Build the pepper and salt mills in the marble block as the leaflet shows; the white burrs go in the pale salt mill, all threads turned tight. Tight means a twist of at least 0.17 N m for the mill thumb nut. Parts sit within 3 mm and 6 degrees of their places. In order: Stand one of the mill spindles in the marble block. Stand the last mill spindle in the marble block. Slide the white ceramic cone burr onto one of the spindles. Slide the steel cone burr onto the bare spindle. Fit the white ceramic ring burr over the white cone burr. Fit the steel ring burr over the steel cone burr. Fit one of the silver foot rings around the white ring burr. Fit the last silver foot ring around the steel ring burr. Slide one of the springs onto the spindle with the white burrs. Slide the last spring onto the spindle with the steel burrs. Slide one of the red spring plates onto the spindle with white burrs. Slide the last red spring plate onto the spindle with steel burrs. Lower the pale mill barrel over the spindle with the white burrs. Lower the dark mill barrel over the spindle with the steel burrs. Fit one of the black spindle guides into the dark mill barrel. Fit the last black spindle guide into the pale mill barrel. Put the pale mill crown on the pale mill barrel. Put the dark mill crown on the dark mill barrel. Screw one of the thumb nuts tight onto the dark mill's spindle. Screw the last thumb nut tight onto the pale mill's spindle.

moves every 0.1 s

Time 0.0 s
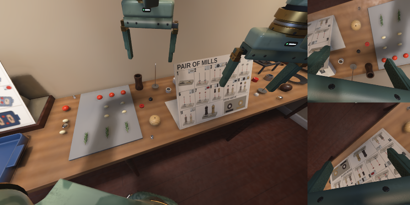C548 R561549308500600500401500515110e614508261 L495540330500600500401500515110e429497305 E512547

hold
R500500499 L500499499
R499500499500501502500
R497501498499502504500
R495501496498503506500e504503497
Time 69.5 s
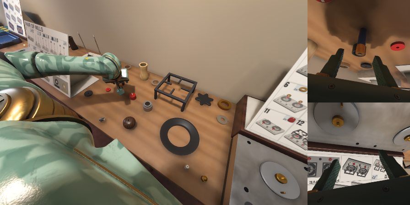C551 R628575239497580560400500495079e603528138 L451600369489580559402500482059e390543315 E541550

L497508509
L496512514
L496514516
L497513513
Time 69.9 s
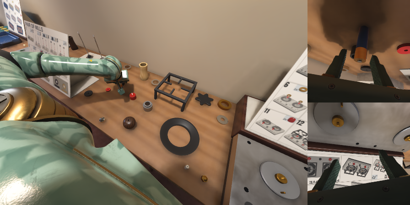C551 R628575239497580560400500495079e603528138 L449606375489580559402500482048e391543316 E541550

L498509509
L499504505
hold
hold
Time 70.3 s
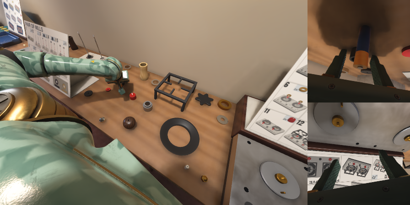C551 R628575239497580560400500495079e603528138 L449608377489580559402500482048e392543317 E541550

L500500499500500500460
L500500499500500500460
L500499500500500500462
hold
hold
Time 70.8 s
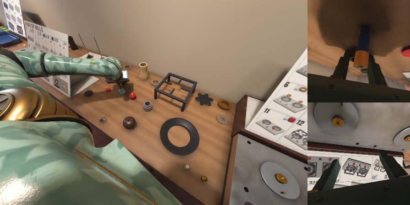C551 R628575239497580560400500495079e603528138 L449607377489580559402500482033e392543317 E541550

hold
L500494499
L500486499
L500474500
L499464500
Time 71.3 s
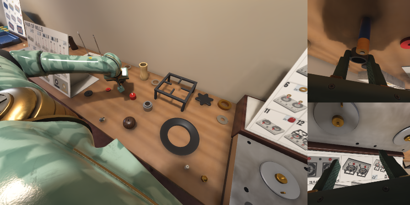C551 R628575239497580560400500495079e603528138 L449601377489580559402500482033e390543316 E541550

L500464499
L501469499500501500500
L505474499500504500500
L511476497500507500500
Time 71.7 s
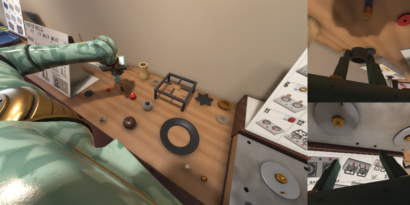C551 R628575239497580560400500495079e603528138 L450588377491580560401500484033e389542314 E541550

L519471495500511500500
L524465494500515500500
L526461493500517500500
L528460492500518500500
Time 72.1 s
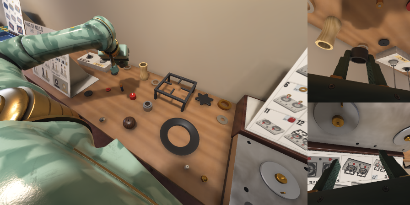C551 R628575239497580560400500495079e603528138 L459573374503580560400500505033e391540317 E541550

L529459491500518500500
L528459491500518500500
L526462492500517500500
L523466493500515500500
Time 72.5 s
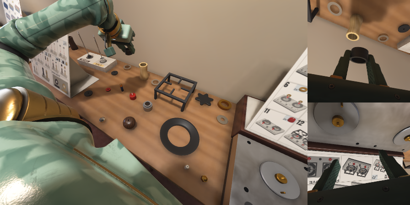C551 R628575239497580560400500496079e603528138 L472556371519580557405500532033e396537322 E541550

L517475495500511500500
L511485496500506500500
L504493498500503500500
hold
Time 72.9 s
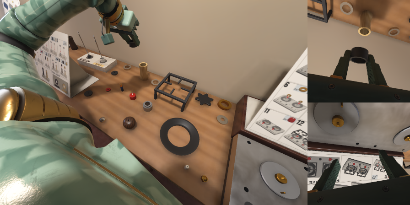C551 R628575239497580560400500496079e603528138 L477549369525580554409500542033e399534325 E541550

hold
L500500500
hold
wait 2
B500503500
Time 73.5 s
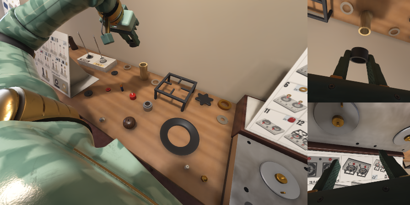C551 R628575239497580560400500495079e603528138 L477549369525580554409500542033e399534325 E541550

B499507501
B499511501
B499514501
B499517501
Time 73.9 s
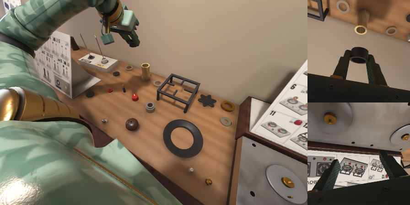C551 R628575239497580560400500495079e603528138 L477549369525580554409500542033e399534325 E541550

B498521502
B498525503
B498528503
B498531502
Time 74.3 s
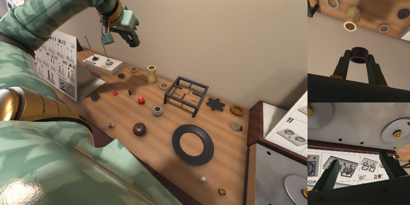C551 R628575239497580560400500495079e603528138 L477549369525580554409500542033e399534325 E541550

B497534503
B497537503
B497540503
B497543504
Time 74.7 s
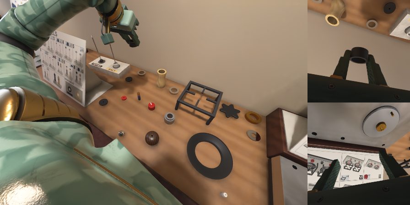C551 R628575239497580560400500495079e603528139 L477548369525580554409500542033e399534325 E541550

B496545504
B496547504
B496550505
B496552505
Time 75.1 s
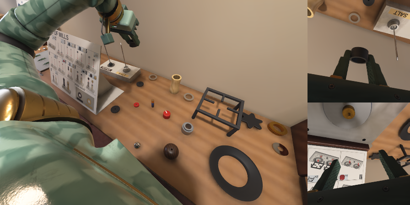C550 R628575239497580560400500495079e603528139 L477548369525580554409500542033e399534325 E541550

B496554505
B496555505
B495556505
B495558505
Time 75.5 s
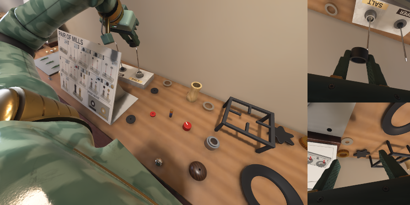C551 R628575239497580560400500495079e602528138 L477549369525580554409500542033e399534325 E541550

B496559505
B496560505
B495560505
B495560505
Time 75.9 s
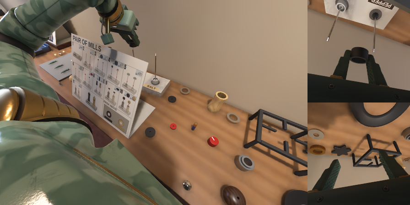C551 R628575239497580560400500495079e603528138 L477549369525580554409500542033e399534325 E541550

B495560505
B495560505
B495560506
B495559506
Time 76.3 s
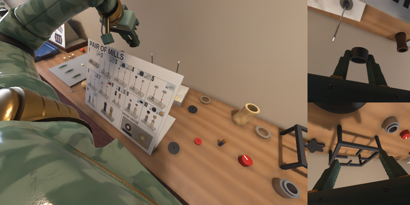C551 R628575239497580560400500495079e603528138 L477549369525580554409500542033e399534325 E541550

B495559505
B496558505
B496556505
B495554505
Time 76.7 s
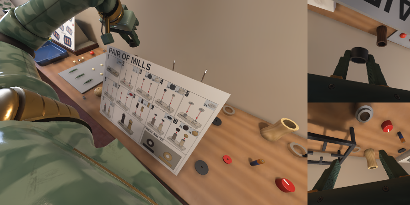C551 R628575239497580560400500495079e603528138 L477549369525580554409500542033e399534325 E541550

B496553505
B496552504
B496549504
B496547504
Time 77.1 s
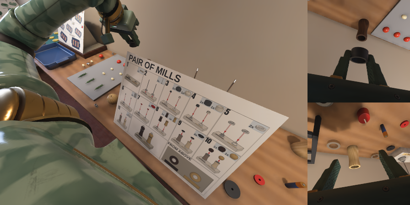C551 R628575239497580560400500495079e603528138 L477549369525580554409500542033e399534325 E541550

B496544504
B497542504
B497540504
B497537503
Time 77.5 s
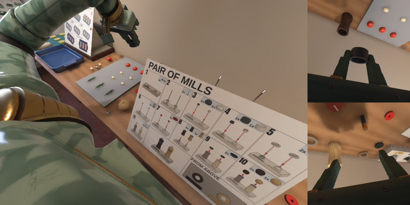C551 R628575239497580560400500495079e603528138 L477549369525580554409500542033e399534325 E541550

B498534503
B498530503
B498527502
B498524502
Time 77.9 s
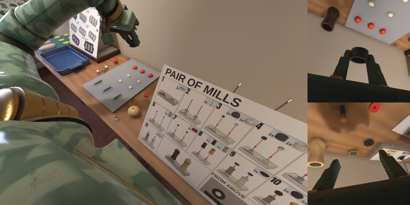C551 R628575239497580560400500496079e603528138 L477549369525580554409500542033e399534325 E541550

B498521502
B498517501
B499514501
B500510501
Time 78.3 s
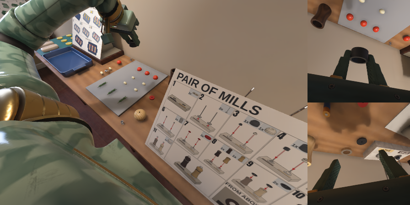C551 R628575239497580560400500496079e603528138 L477549369525580554409500542033e399534325 E541550

B500506501
hold
hold
hold
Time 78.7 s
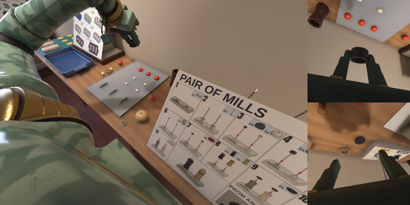C551 R628575239497580560400500496079e603528138 L477548369525580554409500542033e399534325 E541550

hold
hold
E494500
E472500
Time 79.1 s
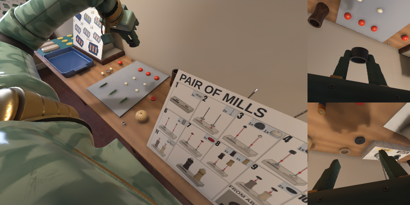C551 R628575239497580560400500495079e603528139 L476549369525580554409500542033e399534325 E540550

E440500
E406501
E381501
E370502
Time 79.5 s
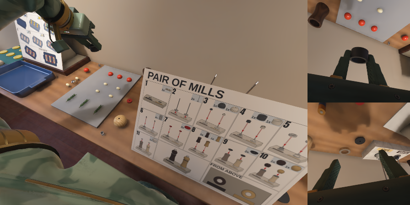C551 R618575281477580555407500462079e628528178 L432548354506580560400500510033e373534286 E521550

E375502
E396501
E430501
hold
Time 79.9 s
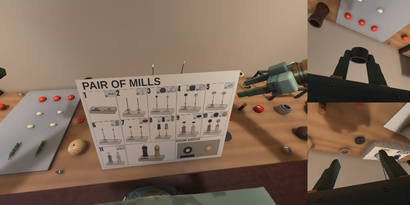C551 R581575330454580539435500424079e637528243 L382548309477580555407500463033e362534221 E494551

hold
hold
hold
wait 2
R500500500 L501499499
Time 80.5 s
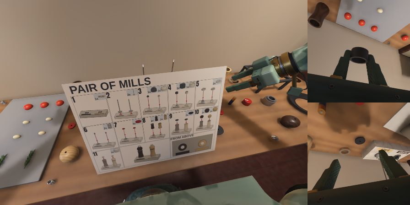C551 R576575334452580536439500421079e636528250 L378548302475580554409500458033e362534214 E491551

R498503504500502500500 L505497498500502500500
R495507510500504500500 L512494497500505500500
R490514520500507500500 L523490496500510500500
R486521528500511500500 L532487494500515500500
